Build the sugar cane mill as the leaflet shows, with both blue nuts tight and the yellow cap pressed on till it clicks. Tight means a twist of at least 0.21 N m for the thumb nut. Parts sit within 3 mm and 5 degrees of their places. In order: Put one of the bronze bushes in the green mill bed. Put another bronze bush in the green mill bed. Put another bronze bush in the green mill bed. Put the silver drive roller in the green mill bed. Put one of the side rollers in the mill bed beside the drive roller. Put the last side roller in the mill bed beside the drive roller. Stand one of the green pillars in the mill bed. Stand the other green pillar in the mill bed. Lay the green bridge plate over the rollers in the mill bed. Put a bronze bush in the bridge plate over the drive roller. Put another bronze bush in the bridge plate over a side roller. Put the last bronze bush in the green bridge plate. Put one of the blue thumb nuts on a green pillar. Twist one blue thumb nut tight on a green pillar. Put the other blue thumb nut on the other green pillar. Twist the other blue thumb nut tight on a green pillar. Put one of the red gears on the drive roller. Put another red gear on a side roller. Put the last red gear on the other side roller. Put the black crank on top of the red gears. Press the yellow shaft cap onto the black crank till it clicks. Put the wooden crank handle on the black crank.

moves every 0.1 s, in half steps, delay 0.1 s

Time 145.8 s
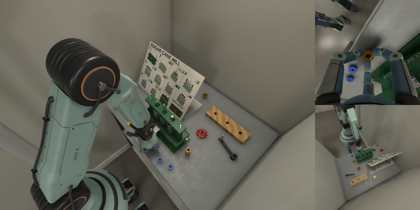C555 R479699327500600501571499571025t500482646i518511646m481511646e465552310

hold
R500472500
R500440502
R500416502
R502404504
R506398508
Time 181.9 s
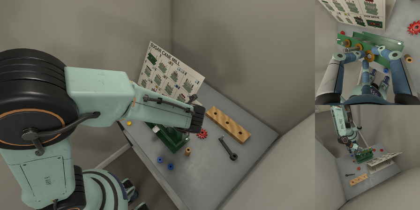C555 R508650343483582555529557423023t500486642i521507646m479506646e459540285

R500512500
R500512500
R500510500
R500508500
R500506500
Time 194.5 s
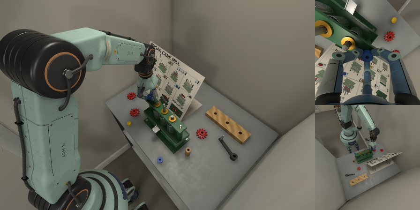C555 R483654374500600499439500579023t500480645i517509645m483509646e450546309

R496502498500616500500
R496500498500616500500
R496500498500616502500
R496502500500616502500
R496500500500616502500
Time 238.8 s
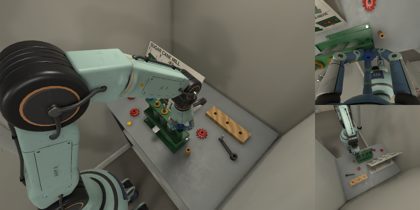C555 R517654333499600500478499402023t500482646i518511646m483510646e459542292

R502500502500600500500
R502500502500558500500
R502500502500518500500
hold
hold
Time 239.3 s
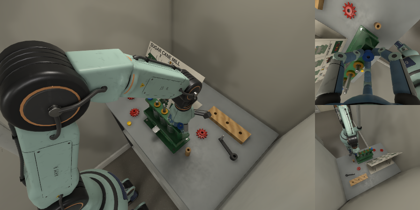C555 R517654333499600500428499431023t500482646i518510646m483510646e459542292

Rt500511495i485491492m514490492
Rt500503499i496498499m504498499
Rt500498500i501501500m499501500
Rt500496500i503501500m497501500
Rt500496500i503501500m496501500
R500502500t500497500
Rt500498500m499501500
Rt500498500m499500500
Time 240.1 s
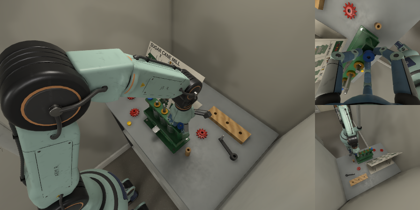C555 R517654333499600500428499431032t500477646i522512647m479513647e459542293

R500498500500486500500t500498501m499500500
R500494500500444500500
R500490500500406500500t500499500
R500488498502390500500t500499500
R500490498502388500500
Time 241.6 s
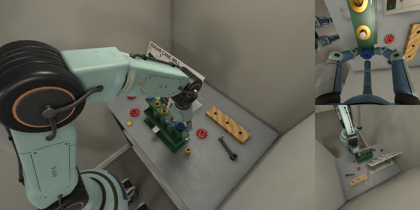C555 R517651333500600500599500513035t500474647i522513647m478513647e458541292

R500500500500388500500
R500500500500388500500
R500500500500386500500
R500500500500388500500
R498500500500388500500
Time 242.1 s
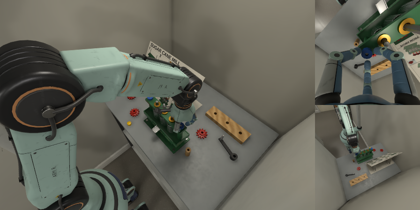C555 R517651333500600500536500593035t500474647i522513647m478513647e458541292

R498500500500388500500
R500500500500386498500
R500500500500386498500
R500500500500388500500
R500500500500388500500
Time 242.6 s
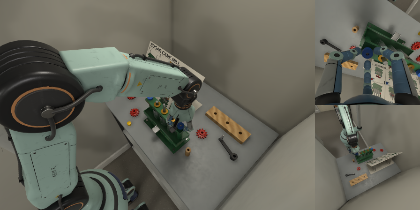C555 R517651333500600500436500577035t500474647i522513647m478513647e458541291

R500506500500388500500
R498510500500388498500t500505500i495497500m504497500
R498512500500388498500
R498510500500400500500t500501499i498499499m501499499
R500506502500442500500t500505498i493496496m506497497
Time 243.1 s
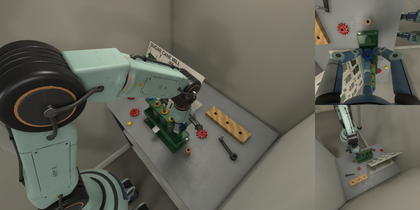C555 R517653333500600500402500482028t500478647i520511647m481510647e458542292

Rt500509496i489493494m510495495
Rt500512495i486490492m513493493
Rt500513494i482488490m516492492
R500500500500514500500t500509496i487490493m511495495
R500498500500552500500
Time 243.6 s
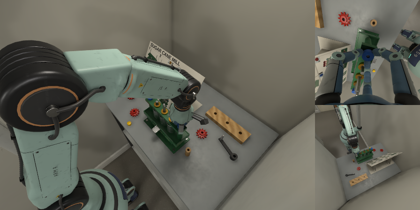C555 R517654333500600500409500458024t500480645i518512646m484509645e458542292

R500498500500588500500m510494495
R500500500500602500500i486492493
R500500500500604500500t500511495i483491492m512491493
R500500500500606502500t500513494i481490490m514490492
R500500500500604502500t500514493i480489489m515490491
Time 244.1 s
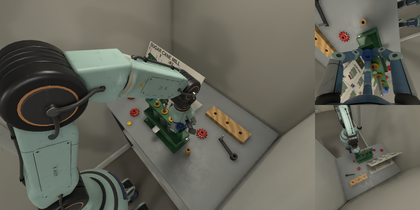C555 R517654333500600500405500532024t500479646i519510646m484509645e458542292

R498498500500604500500i481490490
R498498500500606500500
R498500500500606500500i482490490
R498500500500604500500
R498498500502604500500
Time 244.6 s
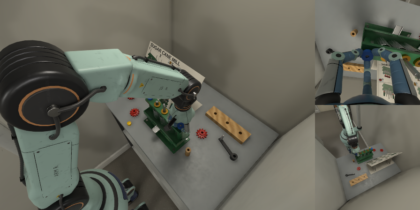C555 R517654333500600500475500597023t500479646i517510646m484508645e459542292

R498498502502604500500
R496500502500604502500t500515493i482489490m517491490
R496500502500606502500
R498498502500606500500
R496498502500604500500
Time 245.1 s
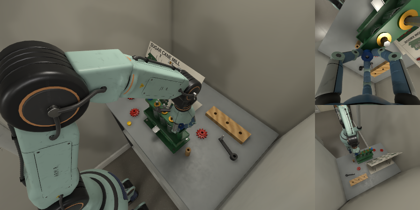C555 R517654333500600500567500575023t500479646i517510645m483508645e459542292

R496500504502604500500
R498500504502606500500
R498498504500606500500i484488491
R498498504500606500500
R498500504502606500500
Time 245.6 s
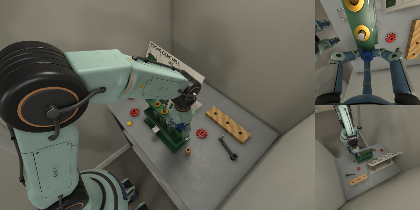C555 R517654332500600499599500485023t500480645i517510646m483509645e459542292

R500500504502604500500
R500498504500604500500t500513494m517489490
R500498504500606500500
R500500504502604500500
R500500504502604500500
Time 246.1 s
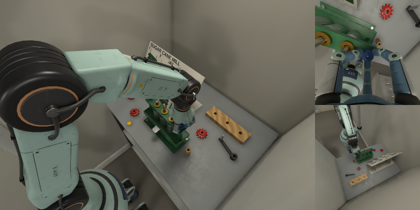C555 R516654332500600499542500409023t500480645i518510646m484509645e458542292

R500498504500606500500
R502500504500606500500t500512495i484489491m515490491
R502500504500604500500
R502498502500590500500
R502500502502552500500
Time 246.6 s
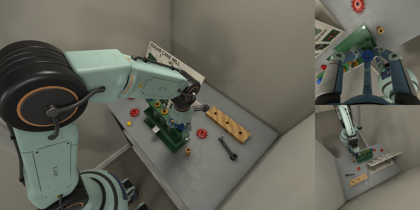C555 R516654333500600500447500415023t500480645i518510646m484509645e459542292

hold
R502498502500502500500t500511495i485490492m513490492
hold
hold
Rt500507497i490493495m509494495
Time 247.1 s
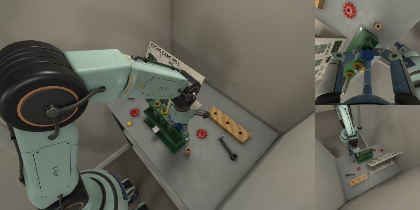C555 R516654333500600500429500430024t500480646i519510646m484509645e459542292

Rt500502499i498498499m502498499
Rt500498500i501501500m499501500
Rt500497500i502501500m497501500
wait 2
R500500500500486500500
R500496500500444500500
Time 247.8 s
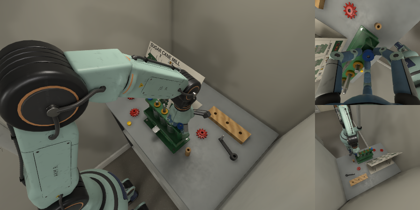C555 R517654333500600500429500430030t500477646i521512647m481511645e459542292

R500490500500404500500
R500488498500390500500
R500490498500388500500m501500500
R500494500500386500500i501501500m500501500
R500498500500388500500t500499501m498501501
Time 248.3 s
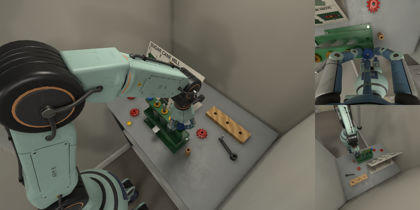C555 R517652333500600500513500401030t500477646i521512647m481511645e458541292

R500500500500388500500t500498501m497502501
R500500500500388500500
R500500500500388500500
R500500500500386500500t500499500m499501501
R502500500500388500500
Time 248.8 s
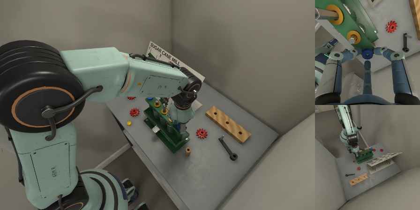C555 R517652333500600500593500463035t500475647i522513647m478513646e458541292

R502500500500388500500
R500500500500386500500
R500500500500386500500
R500500500500388498500
R500500500500390498500
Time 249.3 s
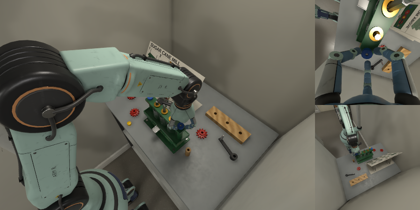C555 R517652333500600500577500563036t500474647i522513647m477513647e458541292

R500500500500388500500
R500500500500388500500
R500500500500386500500
R500500500500388500500
R500500500500388498500
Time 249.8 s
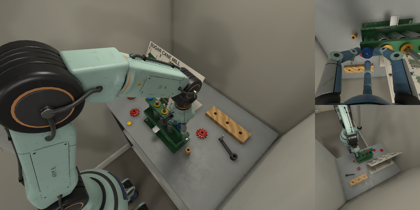C555 R517652333500600500483500599036t500474647i522513647m477513647e458541291

R500500500500388498500
R500500500498388500500
R500502500498388500500
R500506500500388498500
R500510500500386498500t500505500i496498500m504497500
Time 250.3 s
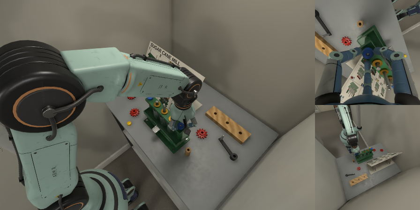C555 R517652333500600500406500533036t500474647i522513647m477513647e458542292

R498510500500388500500
R500510502500402500500t500505500i496498500m505497500
R500506502500444500500t500503499i495497498m505498498
Rt500507497i490493495m509495495
R500500500500498500500t500507496i488491494m510495495
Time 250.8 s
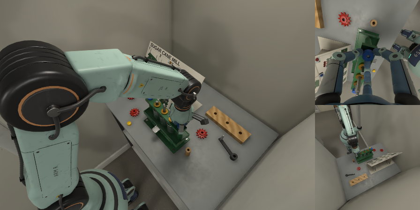C555 R517654333500600500410500457026t500479646i519512647m482510646e459542292

Rt500504498i492494496m506498497
Rt500505498i492493496
R500500500500514500500t500506497i490492495m508497496
R500500500500552500500t500507497m509496496
R500500500500588500500i489492494m509496496
R500500500500602500500t500508497i487493494m509495496
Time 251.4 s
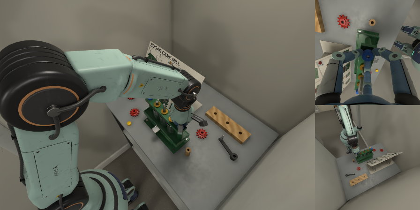C555 R517654333500600500406500466025t500480646i519511646m483510645e459542292

R500500500500606500500t500509496i486493493m510493495
R500500500500604500500t500511495i484492492m512492494
R500500500502606500500t500512495i482492491m513491493
R500500500502606500500
R500498500500606502500
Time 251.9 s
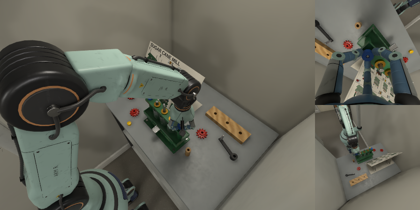C555 R517654333500600500424500565024t500480646i519510646m484509645e459542292

R498500502500604502500
R498500502500606500500
R498498502500606500500
R500500502500604502500i485493492m513493493
R500500502502604502500
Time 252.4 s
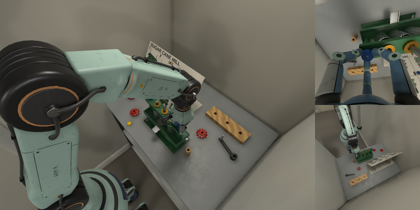C555 R517654333500600500513500599024t500479646i518510646m483508645e459542292

R498500502502606500500
R498500502500606500500
R500500504500606500500
R500500504500604500500t500511495i487493493
R500498504502606500500
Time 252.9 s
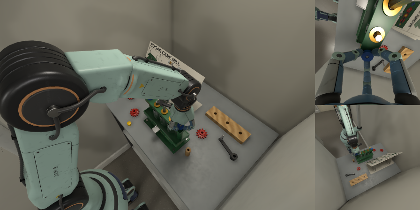C555 R517654333500600500590500544024t500480646i517510645m482508645e459542292

R500500504502604500500
R500500504500604500500
R500500504500606500500i486492493
R500500504502604500500
R500498502502606500500t500511495i486491492m515492492
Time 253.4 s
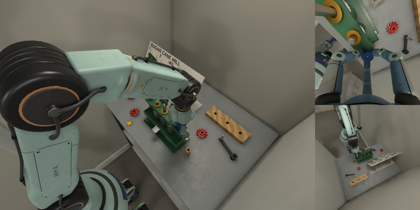C555 R517654333500600499586500449024t500480646i517511646m482509646e459542292

R502498502500606500500
R502500504500604500500
R502500504500604500500
R502498502502606500500
R502498502500606500500
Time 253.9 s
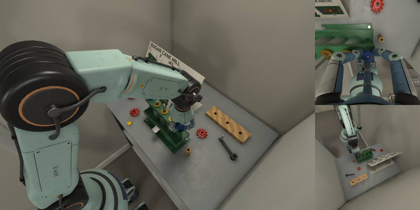C555 R517654333500600500504500400024t500481645i517511646m483510645e459542292

R500500502500606500500
R500500502500590500500
R502498502500552500500t500511495i483490491m514491492
hold
hold
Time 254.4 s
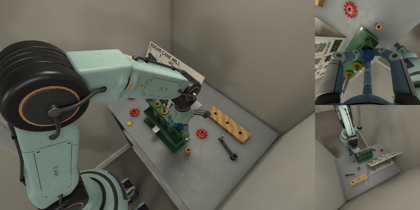C555 R517655333500600500430500429024t500481645i518511646m483510645e459542292

Rt500510495i484491492m513491493
Rt500505498i493496497m506496497
Rt500499500i501500500m499500500
Rt500497500i502501500m498501500
R500500500t500497500i502501500m498501500
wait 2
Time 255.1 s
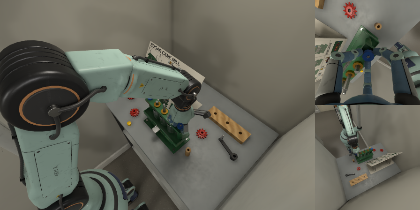C555 R517654333500600500429500429030t500478645i521512646m481511645e459542292

R500496500500466500500m499500500
R500492500500420498500t500498500i501500500m498501500
R502490498500396498500t500498501m498501501
R500488498500388500500
R500492500500388500500t500499501m499501501
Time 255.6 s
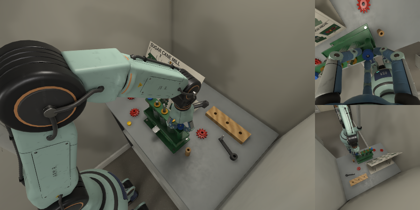C555 R517653333500600500481500402033t500475646i522512646m479512646e458542292

R502496500500388500500t500499500
R500500500500388500500m499500500
R500500500500388500500
R500500498500388498500
R500500498500388498500
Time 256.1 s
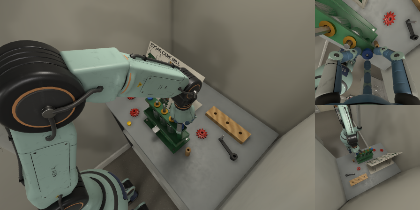C555 R517652333500600500576500435035t500474646i522512646m478513647e458541291

R500500500500388500500
R500500500498390500500
R500500500498388498500
R500500500500386500500
R500500500500388500500
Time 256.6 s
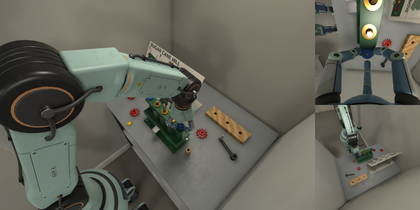C555 R517652333501600500594500535035t500474646i522512646m478513646e457541291

R500500500500388500500
R500500500500386500500
R502500500500388498500
R500500500498388498500
R500500500498388498500
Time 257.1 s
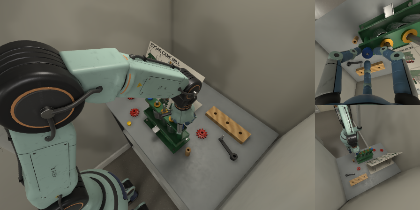C555 R517652332500600501515499599035t500474646i522512646m478513646e458541291

R500500500500388500500
R500500500500388500500
R500500500498386498500
R500500500498388498500
R500502500500388500500
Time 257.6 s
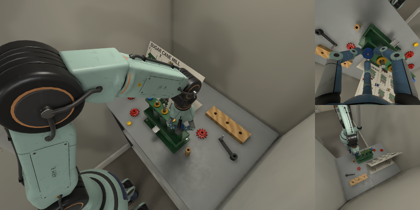C555 R517652332501600500421501561035t500474646i522512646m478513646e458541291

R500508500500388500500t500502500i498499500m502499500
R500510500500388498500t500504500i496498500m504498500
R498512502498390498500t500504500m504498500
R498508502498422500500t500501500i499500500m501500500
R500504500500466500500t500505498i492495497m507496497
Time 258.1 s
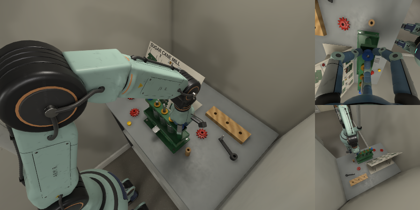C555 R517654333501600500406501465028t500478646i519512647m481511647e458542292

Rt500511495i485491492m515492492
Rt500510496i486491493m514492493
R500500500500502500500m513493494
R500498500500532500500
R502500500500574500500
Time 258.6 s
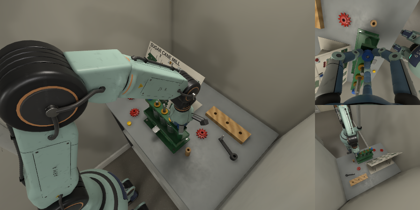C555 R517654333501600500408501461025t500480645i518511646m482510646e458542292

R502500500502598500500
R500500500502604500500t500509496i486493493m513492493
R500500500500606502500t500511495i483492491m514490492
R500500500500606502500t500512494i482491490m516489491
R500500500500604500500
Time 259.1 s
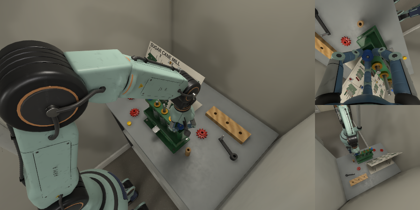C555 R517654333500600500413500550024t500480645i518510646m483510646e459542292

R500498500502604500500
R500498500502606500500i481492490
R500500500500604502500t500513494m516489490
R500500502500604502500i480492490m516488490
R500498502502606500500
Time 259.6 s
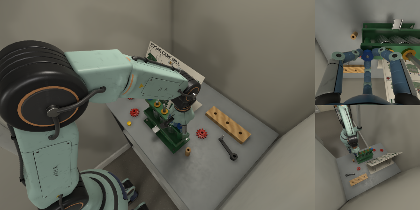C555 R517655333500600500494500600024t500480645i518510646m483510645e459542292

R500498500502606500500
R500500500502604500500
R500500502500604500500
R500498502500604500500
R500498502502606502500
